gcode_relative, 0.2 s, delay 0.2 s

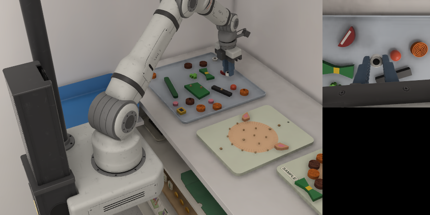R 662 297 902, 11 1 -99, 10 -100 0, 22. Base. Camera -240 -937 1808, 35 73 -58, 89 -45 -3

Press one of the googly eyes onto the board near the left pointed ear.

G91 G1 X-12.6 Y-41.9 Z0.7 A0.0 B0.0 C0.0 S0.0
